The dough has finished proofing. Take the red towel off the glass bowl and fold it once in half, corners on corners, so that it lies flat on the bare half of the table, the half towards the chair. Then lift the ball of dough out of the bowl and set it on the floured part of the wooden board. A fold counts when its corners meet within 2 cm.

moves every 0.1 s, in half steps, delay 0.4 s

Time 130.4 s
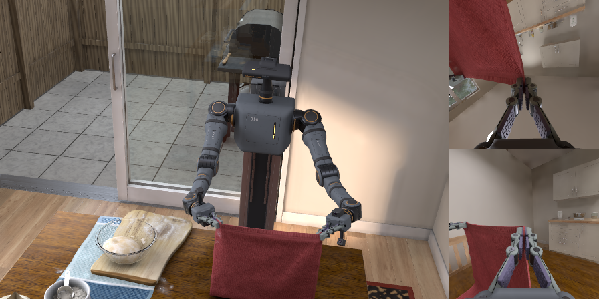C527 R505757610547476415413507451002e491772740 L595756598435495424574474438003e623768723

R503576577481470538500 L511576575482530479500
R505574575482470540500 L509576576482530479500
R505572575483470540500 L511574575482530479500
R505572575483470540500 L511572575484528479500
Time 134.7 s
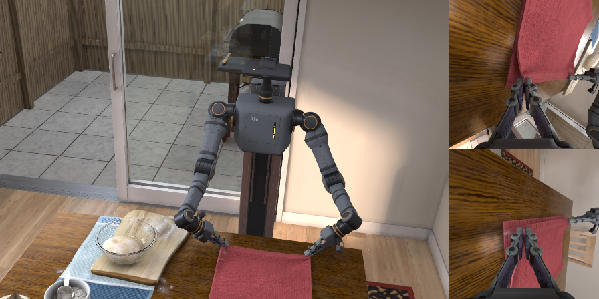C527 R513831677573566517568428488002e488780746 L603831667432574495428433481003e638793751

R498500502500500500523 L498502502500500498523
hold
hold
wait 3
R498502502 L502500502
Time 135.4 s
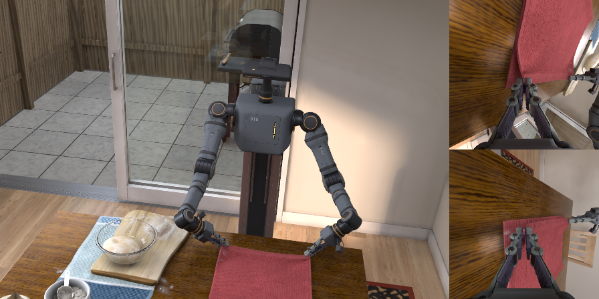C527 R513831677573566517568428488012e488780746 L603831667433574495428433481005e638793751

R493500504 L506500501
R482498504 L514498499
R473496505 L524496497
R461494508498500500500 L534494497
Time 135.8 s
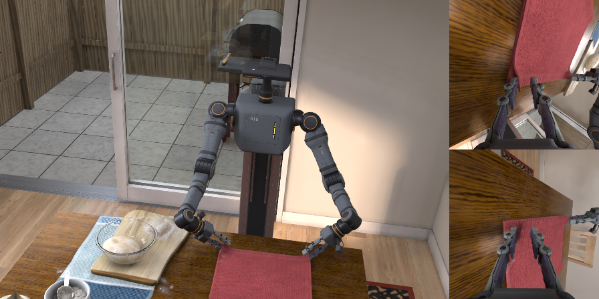C527 R513831677573566517568428488025e488780746 L603831667433574495428433481026e638793751

R453490511496500501500 L542490496
R449484510490500502500 L548484497497498496500
R449474512483498505500 L551472498494496491500
R453464511475496509500 L551456500491496484500
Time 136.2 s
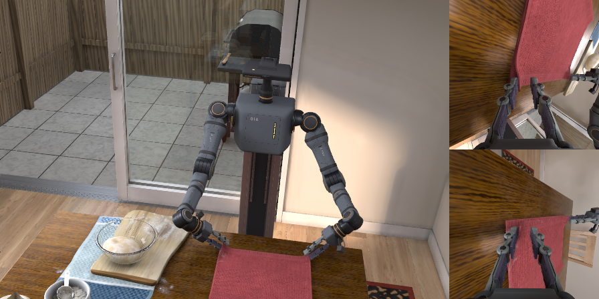C527 R511831677573566517568428488025e487780746 L605830666433574495428433481026e639792751

R458454514466496515500 L551438502487494476500
R462446514461494518500 L550424504484494471500
R464442515457494521500 L546412507484494469500
R464442511457490521540 L543406512486494472500
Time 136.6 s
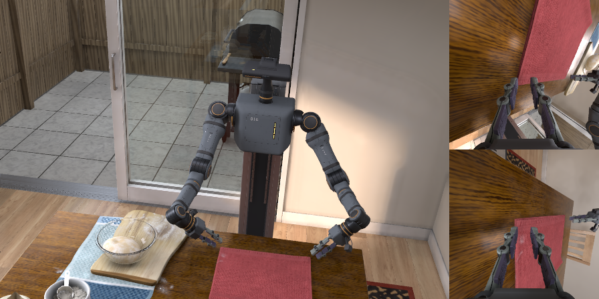C527 R503828678572568514569428492025e483782749 L612828665434575494427434482026e643790751

R463444507458486523540 L539402513491496475500
R460450504460482522540 L536400515494496479500
R459454500462478522540 L534398518495498483500
R455458497464474524540 L530402518495498485500
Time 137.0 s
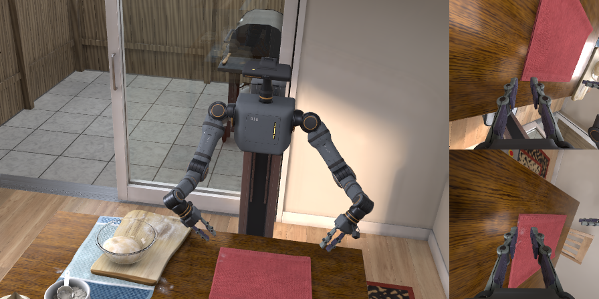C527 R496820680565576501576435508025e479789758 L620816665446583485418444484026e652786754

R454460493464472524540 L526410519498498488500
R454462493466472525540 L522426516498498490500
R453464491468470525529 L517444513
R453462491468470525500 L512464510499500496500
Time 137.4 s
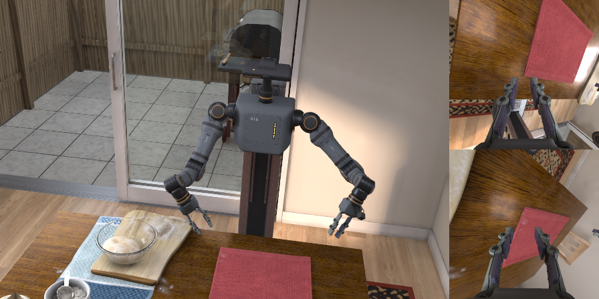C527 R490811681555583488582450528050e475792763 L627800667458589480412455484026e660779755

R451462491469470527500
R452462493471470528500
R452462493473468530500
R451462491475468529500
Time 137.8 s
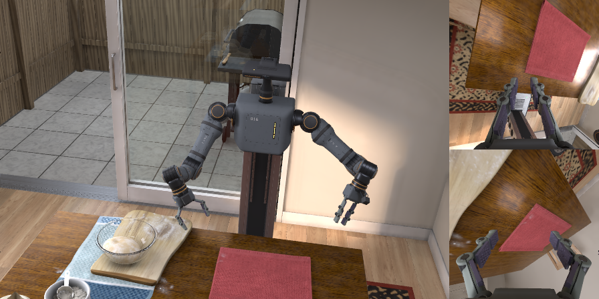C527 R482805680546586479581469550104e471790764 L631787670464591478410460484026e665772755

R451462491476466531500
R451462491478466531500
R451460491478466533500
R451460491480466533500
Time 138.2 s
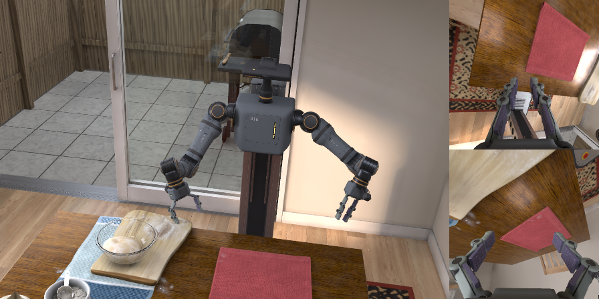C527 R475798678537589472574491567106e467788764 L632784670465591478409461484026e665771754

R451462491482466534500
R449462490484466534500
R449462490487466535500
R449464490489464535500
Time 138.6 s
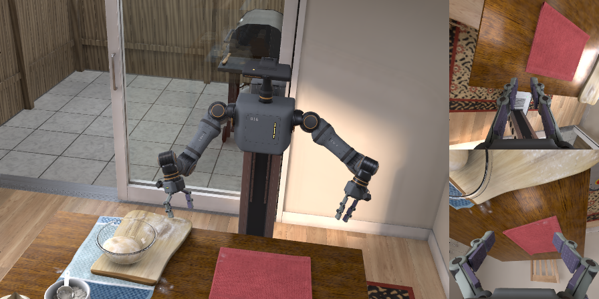C527 R467792676527590466559512580106e464785763 L632784670465591478409461484026e665771754

R447468490491464535500
R445472489493464534500
R440478487497464535500
R438482486499464535500
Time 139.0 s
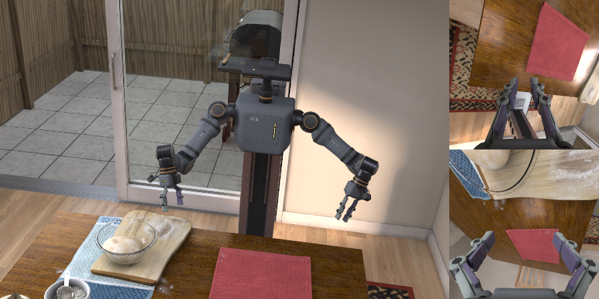C527 R459785674517591462539529588106e462781761 L632784670464591478409461484026e665771754

R436486486501464536500
R436488486501464536500
R436488486503462536500
R436490484503462536500
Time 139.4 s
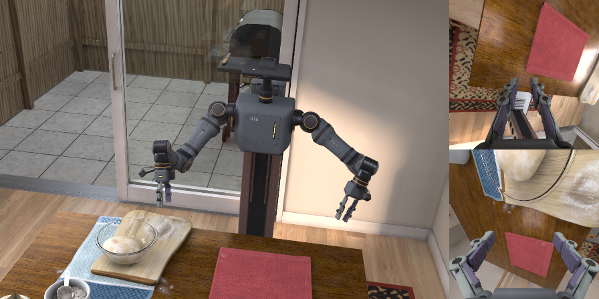C527 R449780672506592461510538592106e460776757 L632784670464591478409461484026e665771754

R436490484505464536500
R436490484507464535500
R436490484507464535500
R438490486509464535500
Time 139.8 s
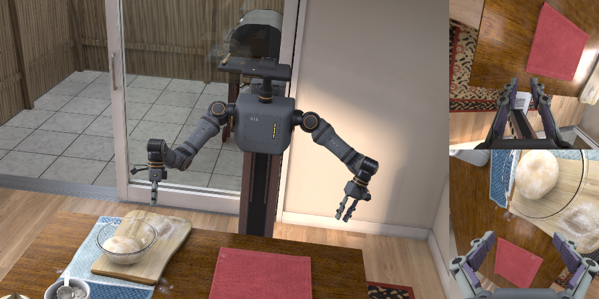C527 R440778669497592462486537592106e460773755 L632784670465591478409461484026e665771754

R438490486509464535500
R440488485511466535500
R444490487510468531500
R455492489509474527500
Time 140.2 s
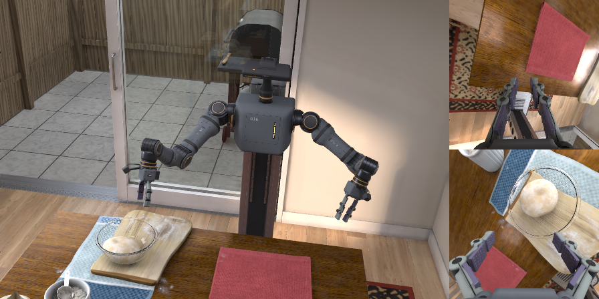C527 R429776666487592464460529587106e460768751 L632784670465591478409461484026e665771754

R466494493506480521500
R477496496503488514500
R488500500502494508500
hold
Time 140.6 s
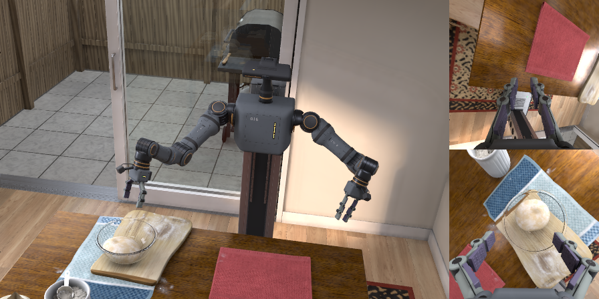C527 R419774663477591466440514578106e461763748 L632784670465591478409461484026e665771754

hold
hold
hold
hold
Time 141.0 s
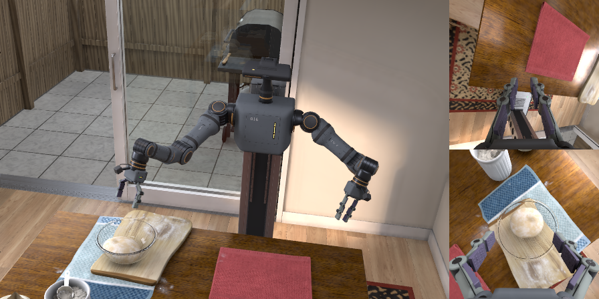C527 R414773662472590467432506573106e461760747 L632784670465591478409461484026e665771754

L501500504
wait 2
R500504502 L501504504
R500514502e501506496 L501514504e495514495
R500530502e501522496 L501530504e495532493
R501550504e501540496 L501550504e495548495
R500564502e502552498 L500566502e495558497
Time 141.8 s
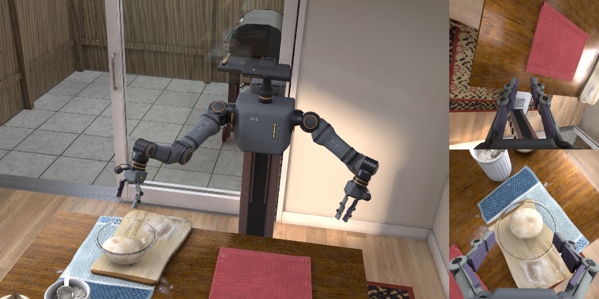C527 R414773662472590467432505573106e461760747 L632784670465591478409461484026e665771754

R500568502e502554500 L500568502e495560497
R498562502e502552498 L500562502e495558497
R499556504e501548496 L501554504e495556495
R499554504e501548496 L501554504e496556493
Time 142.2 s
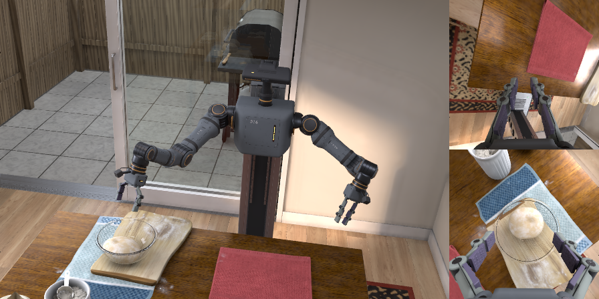C527 R414778662472590467432505573106e461764747 L632789670465591478409461484026e666774755

R501556504e501548496 L501556504e495558493
R500556502e501548496 L500556502e495558493
R500552502e501546496 L500552502e495556493
R500542502e502540491 L501542504e494552489
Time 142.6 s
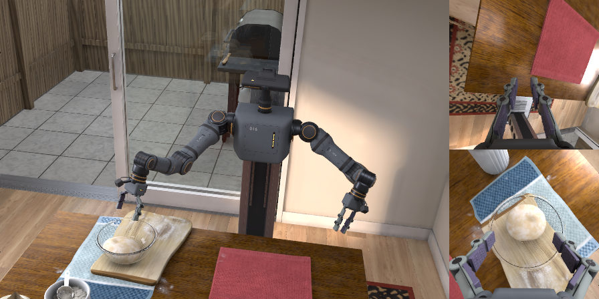C527 R414788662472590467432505573106e461774747 L632800670464591478409461484026e666784755

hold
L501512504
hold
hold
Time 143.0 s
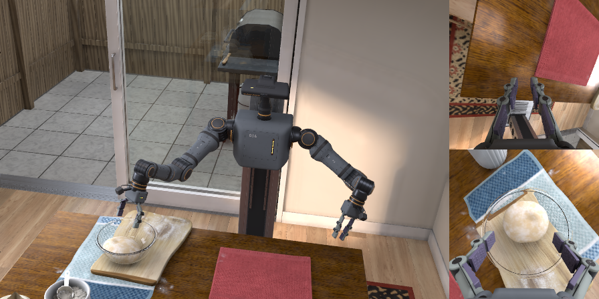C527 R414797662472590466432506573106e461783747 L632808670464591478409461484026e666793755

R498512502
R496524499
R491544494498500500500
R484562491498500502500
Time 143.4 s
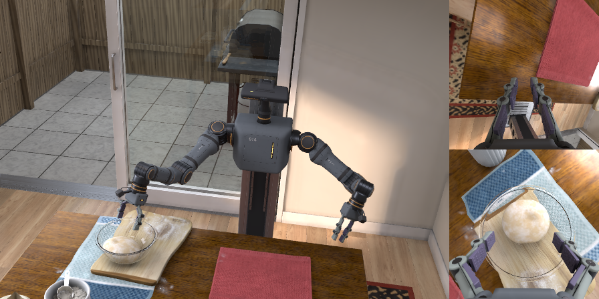C527 R414799662472590467432505573106e461786747 L632810670465591478409461484026e666797754

R479580488
R479590486498500502500
R481590485496500503500
R483584487
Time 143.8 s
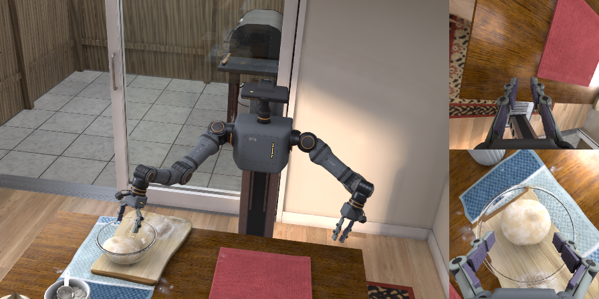C527 R413803661472590466432506573106e461787747 L632810670465591478409461484026e666797754

R486570491
R490560492498500502500
R493554495
R495558495
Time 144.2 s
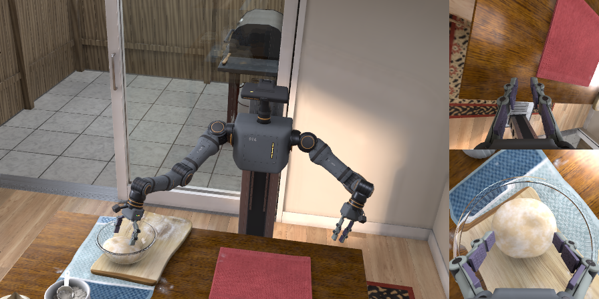C527 R410817659470589466432505573106e461790748 L632810670465591478409461484026e666797754

R493560495
R493562495
R491558496
R493554497
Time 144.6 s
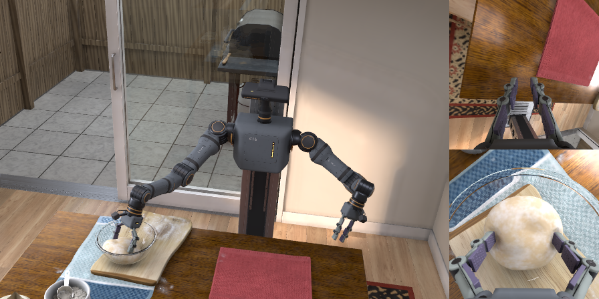C527 R409824657469588464432505573106e462791748 L632810671464591478410461484026e666797754

R494550499
hold
hold
hold
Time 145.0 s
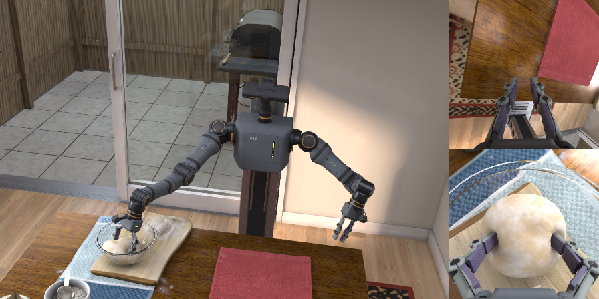C527 R408827656468588464432505573106e463790748 L633810671464591478410460484026e665797754

hold
hold
R496538501504500497490
R496536501504500497490
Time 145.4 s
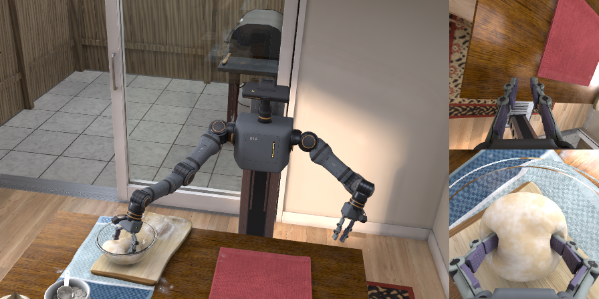C527 R408828656468588464431505573105e463790748 L632810671464591478410460484026e665798754

R496534501504500497490
R496534501
hold
hold
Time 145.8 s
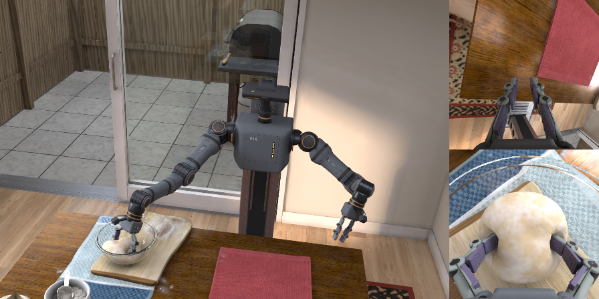C527 R408829656469588464431505573104e463790747 L632810671464591478410460484026e665798754

R496528503
hold
R498526502
R498526502
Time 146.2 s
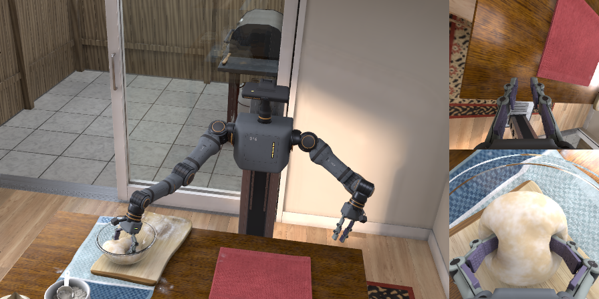C527 R408829656469588464431505573103e463790747 L632810671464591478410460484026e665797754

hold
R498526502
R498524502
hold
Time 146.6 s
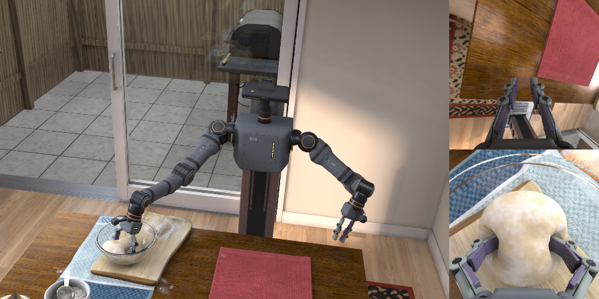C527 R408829656469588464431505573101e463790747 L632810671464591478410460484026e665797754

hold
R499522504
hold
hold
